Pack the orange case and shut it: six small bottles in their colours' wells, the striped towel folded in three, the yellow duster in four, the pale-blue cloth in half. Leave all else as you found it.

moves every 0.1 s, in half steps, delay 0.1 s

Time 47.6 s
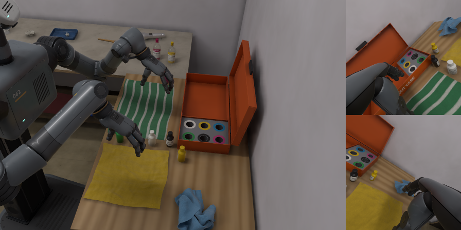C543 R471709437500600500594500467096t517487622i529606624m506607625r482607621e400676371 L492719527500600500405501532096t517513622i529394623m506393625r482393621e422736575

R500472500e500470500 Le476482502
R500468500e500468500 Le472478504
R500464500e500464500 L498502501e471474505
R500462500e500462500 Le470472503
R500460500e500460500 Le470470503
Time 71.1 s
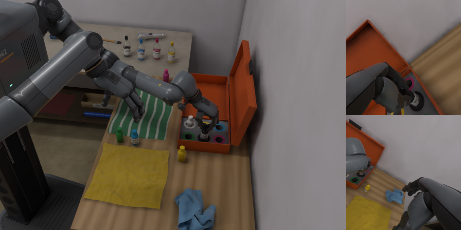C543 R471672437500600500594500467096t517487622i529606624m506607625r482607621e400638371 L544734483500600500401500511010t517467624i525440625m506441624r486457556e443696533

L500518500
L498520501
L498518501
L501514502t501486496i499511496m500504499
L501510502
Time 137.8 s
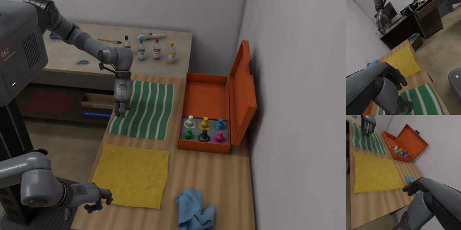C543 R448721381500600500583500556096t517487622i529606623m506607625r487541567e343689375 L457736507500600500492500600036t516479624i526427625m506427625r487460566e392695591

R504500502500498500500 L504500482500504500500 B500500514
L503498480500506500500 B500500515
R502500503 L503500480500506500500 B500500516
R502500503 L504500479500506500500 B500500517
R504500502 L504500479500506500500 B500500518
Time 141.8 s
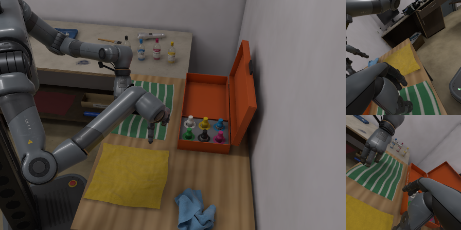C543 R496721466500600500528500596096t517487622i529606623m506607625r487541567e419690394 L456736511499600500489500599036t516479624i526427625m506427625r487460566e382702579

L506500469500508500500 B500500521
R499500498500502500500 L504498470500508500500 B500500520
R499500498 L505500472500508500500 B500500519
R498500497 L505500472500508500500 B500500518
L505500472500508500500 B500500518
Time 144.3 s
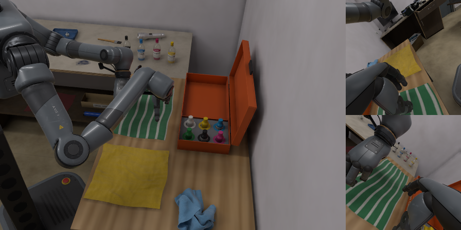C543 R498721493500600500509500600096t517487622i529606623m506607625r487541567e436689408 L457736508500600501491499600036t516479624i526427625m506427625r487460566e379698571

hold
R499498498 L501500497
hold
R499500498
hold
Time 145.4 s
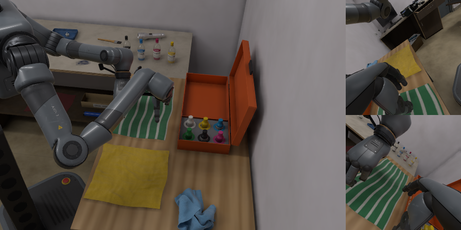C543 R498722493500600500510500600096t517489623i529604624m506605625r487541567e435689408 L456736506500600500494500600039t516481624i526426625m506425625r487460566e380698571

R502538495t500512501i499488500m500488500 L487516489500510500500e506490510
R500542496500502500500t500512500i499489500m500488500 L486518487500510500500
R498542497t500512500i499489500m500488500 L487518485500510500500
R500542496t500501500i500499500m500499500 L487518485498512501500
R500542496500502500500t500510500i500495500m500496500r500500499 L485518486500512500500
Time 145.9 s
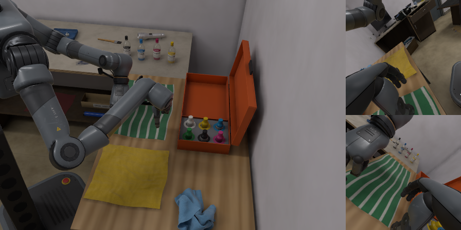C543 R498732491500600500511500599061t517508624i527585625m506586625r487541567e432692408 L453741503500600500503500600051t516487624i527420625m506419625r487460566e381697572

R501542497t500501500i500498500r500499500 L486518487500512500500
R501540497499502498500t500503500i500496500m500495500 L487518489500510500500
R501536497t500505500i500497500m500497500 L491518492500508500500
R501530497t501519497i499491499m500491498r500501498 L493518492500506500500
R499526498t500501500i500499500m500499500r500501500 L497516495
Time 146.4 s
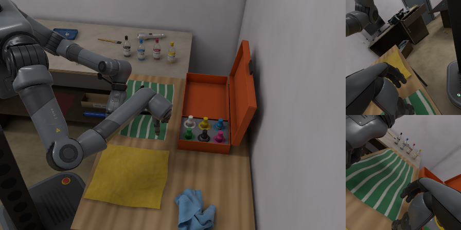C543 R498743490500600500513500599052t517514624i527581625m506582625r487540567e430694409 L450746500500600500513500599051t516487624i527420625m506419625r487460566e381698571

R500522500 L496514498
R498520501m500503501 L497514499
R498520501 L498516501
R500522500 L500516500
R500520500 L500514500
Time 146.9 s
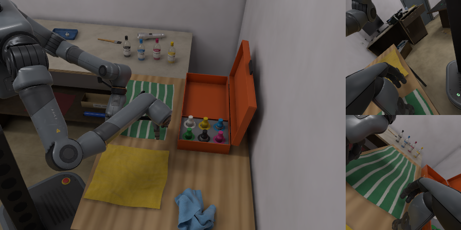C543 R498749490500600500513500599052t517513624i527581625m506581625r487541566e429696410 L449750500500600500513500599051t516487624i527420625m506419625r487460566e381698569

R500516500 L500512500
R500510500 L500508500
R501504502
hold
R500500500
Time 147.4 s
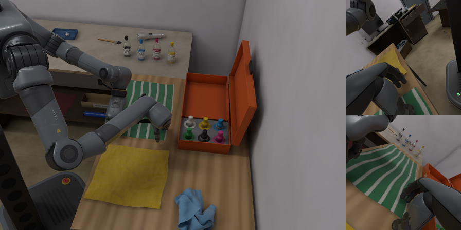C543 R498753490500600500513500599052t517513624i527581625m506581625r487541566e429696411 L449752499500600500513500599051t516487624i527420625m506419625r487460566e380699569

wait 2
R500502500 L498502501
R498504501 L499506503
R498506501 L499508503
R498510501 L498510501
R500510500 L498510501
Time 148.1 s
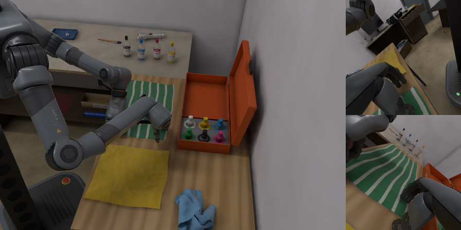C543 R498754490500600500513500599052t517513624i527581625m506581625r487541566e428697411 L449754500500600500513500599051t516487624i527420625m506419625r487460566e380699569

R500510500 L498510501
R500508500 L498508501
R498506501
L500502500
hold
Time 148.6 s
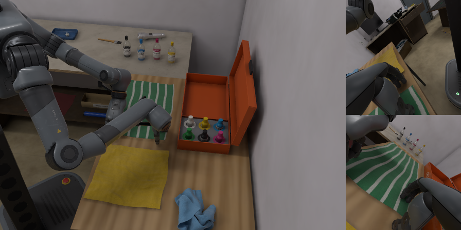C543 R498756490500600500513500599052t517513624i527581625m506581625r487541566e428697412 L449756500500600500513500599051t516487624i527420625m506419625r487460566e380699568

hold
hold
R500502500 L500502500
L500504500
R500502500
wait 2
Lt501500500
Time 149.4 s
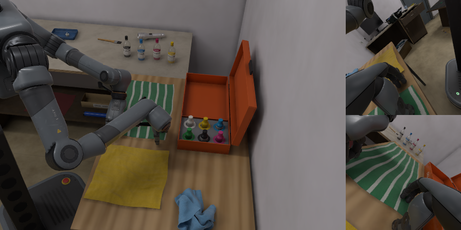C543 R498757490500600500513500599052t517513624i527581625m506581625r487541566e428697412 L449756500500600500513500599052t516487624i527420625m506419625r487460566e380699568

hold
R500502500 L498502501t501500499
R500504500 L498504501
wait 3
R500502500 Li500499500
R500504500 Lt500500501
hold
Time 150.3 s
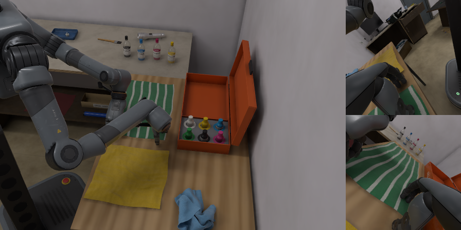C543 R498757490500600500513500599052t517513624i527581625m506581625r487541566e428698412 L449757500500600500513500599052t517488623i527420625m506419624r487460566e380699568

hold
L500504500
Lt501500500
hold
R500502500
R500504500
hold
Rm500501500
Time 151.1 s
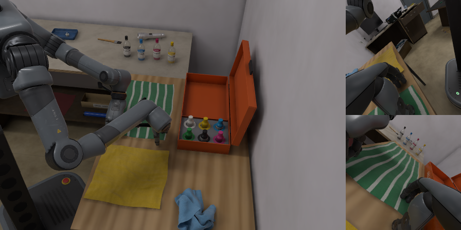C543 R498758490500600500513500599052t517513624i527581625m506581624r487541566e428698412 L449756500500600500513500599052t517488624i527419625m506419625r487460566e380699568

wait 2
R501504502t500503500i500497500m500498501 L500504504t501497500i500503500m500503500
R500504504t500505500i500495500m500495500 L501504506t500495500i500505500m500505500
R501504506 L499506507t500495500
R501504506t500505500i500495500m500495500 L499506507t500495500i500505500m500505500
R501504506i499494500m500495500 L502506508i500505500m500505500
R501504506t500505500m500495500 L502506508t501496500i500505500m500505500
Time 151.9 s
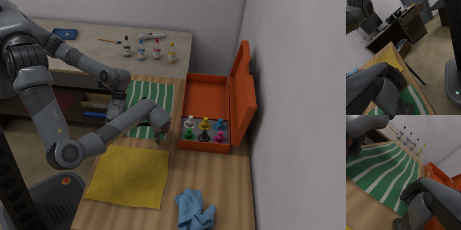C543 R498758491500600500513500599045t517515624i526577625m506577624r487541566e429698413 L449756501500600500513499599045t516484623i526423625m506424625r487460566e380699569

R501504506t500505500i499494500m500495500 L500506509t500496500i500505500m500505500
R501504506t500505499i499494499m500495500 L500506509t500496500i500505500m500505500
R501504506t500506499i499494499m500495500 L500506509t500496500i500505500m500505500
R501504506t500506500i499494500m500495500 L502506508t500496500i499505500m500505500
R501504506m500496500 L502506508t501496500i499506500m500505500
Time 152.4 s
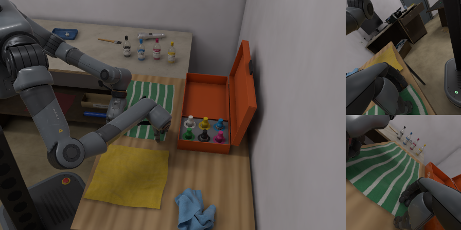C543 R498758493500600500513500599033t517520624i525568625m506569624r487541566e429698414 L449756502500600500513500599032t516479623i526429625m506432625r487460566e379699569

R501504506t500504500i500496500m500496500 L500506509t500496500i499506500m500505500
R502504508t500506500i499494500m500495500 L500506509t500496500i499507499m500505500
R502504508t500507500 L501506511t500496500i499507499m500505500
R502504508t500507500i499495500m500495500 L503506510t500496500i499507499m500505500
R499506507t500507499i499494499m500495500 L502506508t500497500m500505500
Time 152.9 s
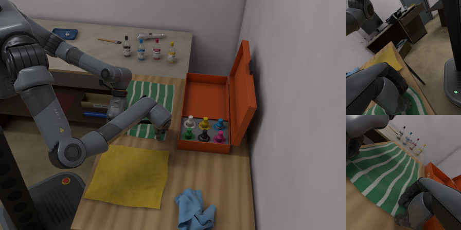C543 R498757494500600500513500599019t516526624i525560625m506561624r487541566e430699415 L449756504500600500513500599016t516472623i525438625m506440625r487460566e379699570

R499506507t500508499i499494500m500495500 L501506506t500498501i500504501m500505500
R499506507t501508499i500495500m500495500 L501506506t500498501i500504501m500505500
R501504506i500495500m500495500 L501506506t500497501i500505500m500505500
Rt501506500i499494499m500495500 Lt500495500i499508499m500506500
Rm500495500 Lt500494500i499508499m500506500
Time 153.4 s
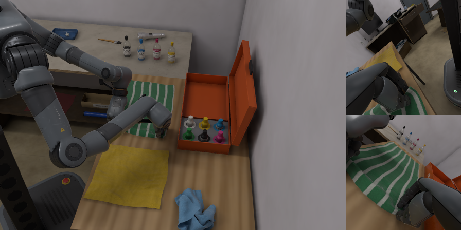C543 R498758496500600500513500599003t517534624i524552625m506554625r487541566e430699416 L450756505500600500513500599006t517467624i524443626m506447625r487460566e379699571

Rt500505500m500495500 Lt500494500i499506499
Rt500507500 Lt500493498m500504498
Rt500506500 Lt501484495i499508497m500509496r500500498
Rt501510497i500494498m500495498r500500499 Lt502477491i499512495m500512493r500500497
Rt502518493i499489496m500491495r500500497 Lt503476491i499512495
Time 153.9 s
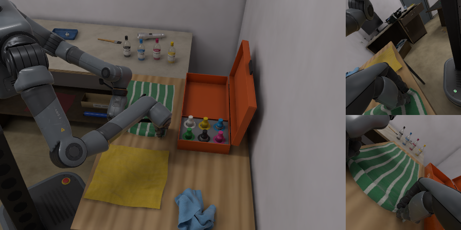C543 R498757496500600500513500599000t516536625i524551625m506549625r487541566e430699416 L450756505500600500513500599000t517465624i524449625m506450626r487460566e379699571

Rt503524490i499486494m500488493 Lm500512493r500500497
Rr500500497 Lr500500497
Ri499488495r500500497
Lr500500497
R503502501r500500497 L502504503
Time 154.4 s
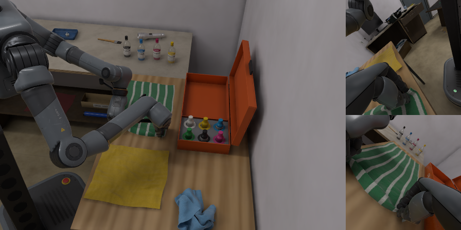C543 R498757496500600500513500599000t516537624i524550625m506548625r487541562e430699416 L450756505500600500513500599000t516464624i524449625m506451625r487460561e379699571

R502498503 L500500504r500499497
R502492503r500501497 L501494506
R503486505m500490495 L501488506r500499498
R501480506r500501498 L501482506r500499499
R499480507r500501498 L498480505r500499499
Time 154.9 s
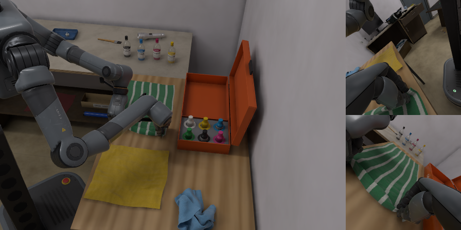C543 R499756497500600500513500599000t516537624i524549624m506547625r487542558e431699416 L450755506500600500513500599000t516464624i524449625m506451625r487459558e379699572

R500482504 L498482505r500499499
R500482504r500501499 L501482506
R500484504 L501484506
R502488503 L500488504
R501494502
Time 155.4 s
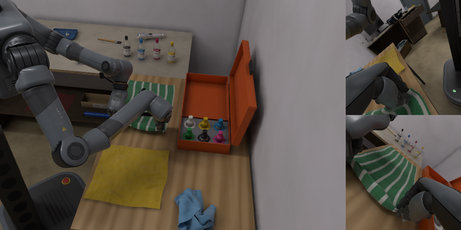C543 R499751498500600500513500599000t516537624i524549624m506547625r486543556e432698415 L450750508500600500513500599000t516464624i524449625m506451625r486457556e379698574

L500498500
R500500500
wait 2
R500496504498500501500 L499496503497500499500
R502490508496500500500 L500490509494500501500
R503482514491500500500 L503482517489500501500
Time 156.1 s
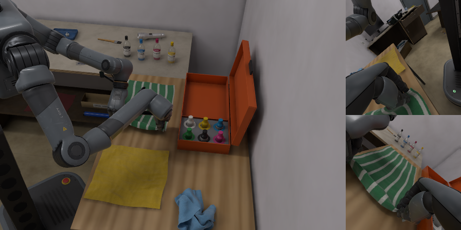C543 R499750499500600499513501599000t516537624i524549624m506547625r486543556e433698416 L450749508500600499513501599000t516464624i524449625m506451625r486457556e379698574

R503476521487500501500 L504476523488500502500
R503476526485500502500 L503476526487500501500
R503478530485500502500 L504478528487500501500
R505480529488500502500 L503480530486500503500
R504482532488500502500 L504482532486500503500
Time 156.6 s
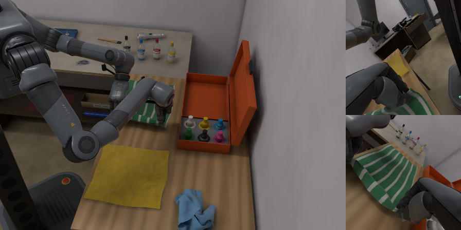C543 R500745503499599489513511599000t516537624i524549625m506547625r486543556e440696421 L451744513499599490513510599000t516464624i524449625m506451625r486457556e377697577

R504486532487500501500 L505486534488500502500
R505488534487500501500 L505490534487500501500
R505490536488500502500 L505492536487500501500
R505494536488500502500 L505494536488498502500
R505498536487500501500 L505498536488500502500
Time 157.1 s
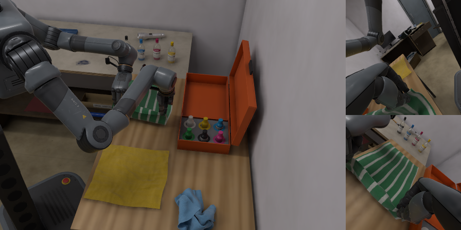C543 R501740513497597476513524596000t516537624i524549625m506547625r486543556e449695430 L453739523497597476513524596000t516464624i524449625m506451625r486457556e376696580

R505500536487500501500 L505502536488500502500
R505502536488500502500 L505504536488500502500
R505506536489500501500 L505508536488500502500
R505510536488498500500 L504510535487500501500m500511494
R505514534487498501500 L504512535488500500500
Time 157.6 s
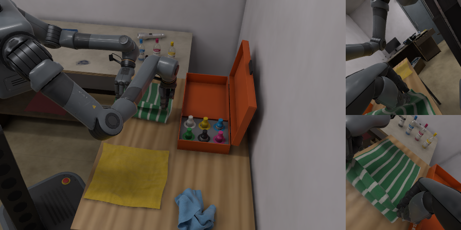C543 R502741522495593465512536593000t516537624i524549625m506547625r486543556e455694443 L454740532495593464512536592000t516464624i524449625m506451625r486457556e376695581

R504516532487500501500 L504516532489500501500
R504518532488500500500 L504518532488500502500
R505520529487500501500 L504522528488500502500
R504522528488500502500m500490494 L504524528487500501500
R503526526488500502500 L503526526487500501500
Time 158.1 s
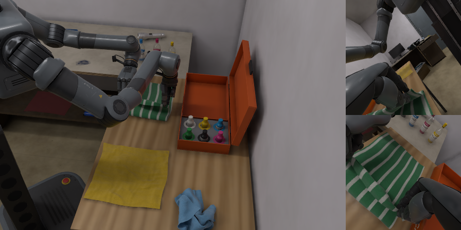C543 R504745530494588453512547587000t516538624i524549625m506547625r486543556e459692457 L455744540494588453512547587000t516464624i524449625m506452625r486457556e380693580

R502528524487500501500 L502528524488500502500
R502524520488500500500 L504524519489500501500
R503518514493500499500 L501518513492500502500
R502510508496500500500 L499510507
L499504503500500500500
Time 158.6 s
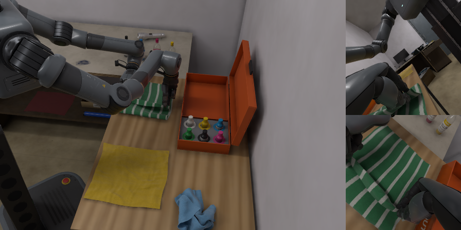C543 R505752536492582444511557582000t516538624i524549625m506547625r486543556e459689470 L456750546492582443511557581000t516464624i524449625m506452625r486457556e390687575

hold
R499500498
hold
R500500500t503518493i499492496m500495495r500499501 L500500500t502481493i499508497m500506496r500500501
R499498503t501504497i501507501m500507498r500499505 Lt501494497i500496500m500494499r500501505
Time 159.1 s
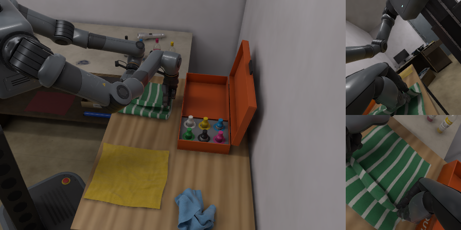C543 R505752536492582443511557581000t516538624i524549625m506548625r486543556e459689471 L456751546492582443511557581000t516464624i524449625m506452625r486457556e391686574

R500498504t501491500i501515501m500519501r500498509 L499498503t500507499i501486500m500485499r500502507
R500498504t500486500i502516500m500517500 L500498504t500511500i502484500m500484500r500501506
R500498504t500486501i501513499m500514500r500499505 Lt500513500i501486499m500485500r500501505
R500498504t500493500i501506499m500505499r500499503 L501498502t500507500i501493499m500492500r500501504
R500498504m500502500 L501496502t500502500i500498500m500497500
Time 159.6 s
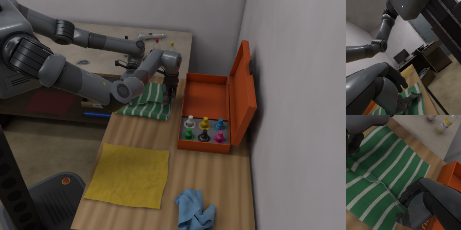C543 R505752537492582443511557581025t517526623i525567625m506568624r487540566e459689472 L456751547492582443511557581025t517474623i525433624m506433624r487459565e391686574

R500498504 L499496503
L499498503
hold
hold
hold
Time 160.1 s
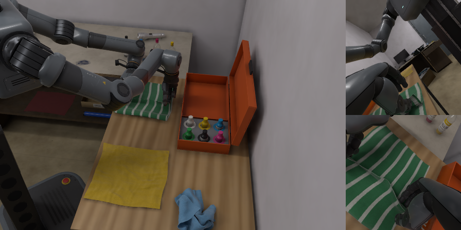C543 R505751538492582443511557581027t517525623i525568624m506568624r487540567e460688473 L456750548492582443511557581027t517475623i525432625m506431624r487460567e391686574

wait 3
R501498506503500501500t500495500i501505500m500505500 L500498504502500499500t500505500i500495500m500495500
R501496513506500499500t500489500i501511500m500511500 L502496512506500499500t500510500i501490500m500490500
R503492521511500499500t500488500i501512500m500512500 L503494521509498500500t500512500i501488500m500488500
R503492526512500498500 L501494527512500498500m500492500
R502492529512500498500m500503500 L501494527512500498500
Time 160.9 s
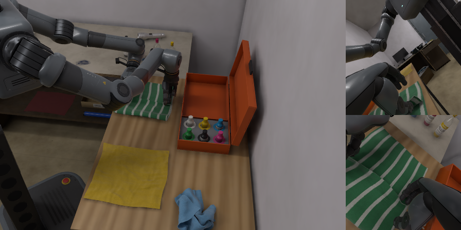C543 R506751541493584447511554584045t517517623i526578625m506578624r487540567e459688473 L457749550493584446511554583044t517483624i526423625m506423624r487460567e390686576

R502492529513500499500 L503492526513500499500
R503492530515500498500 L504492528515500498500
R504492532517500497500 L504492532515500498500
R504492535521500497500 L503492537520500498500
R504492539526500497500 L502492545526500497500
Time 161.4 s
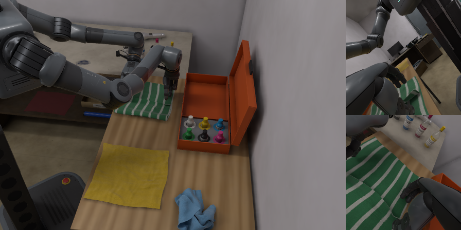C543 R507749549494591458512542590052t517513623i527581624m506581624r487540567e459688474 L458748558494591458512542590052t517487623i527419625m506419624r487460567e387686581

R504492544528500496500 L502494547528500496500
R504492544528500496500 L503494549528500496500
R504494544528500496500 L504494548528500496500e490484527
R504496544528500496500 L504494548528500496500e491484526
R506500543529500498500 L503500546529500498500
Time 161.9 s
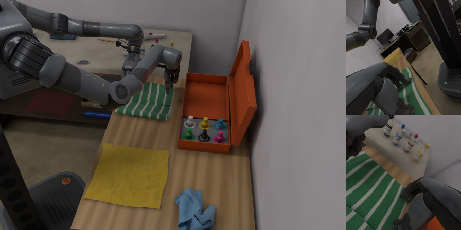C543 R508747562498598482513518597052t517513623i527581624m506581624r487540567e457690474 L459746572498598482513518598052t517487623i527419625m506419624r487460567e383684588

R505504541528500496500 L502504545526500497500
R503508533517500497500 L502508536517500497500
R501512522 L500514525
R501514518 L501518518
R502520515 L502520515
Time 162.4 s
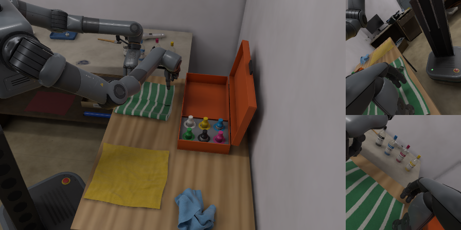C543 R509749572500600500513500599052t517513623i527581624m506581624r487540567e455691478 L460748583500600500513500599052t517487623i527419625m506419624r487460567e382681591

R502520512 L502520515
R500520512 L501520513
R500516512 L500516509
R500510509 L499512507
hold
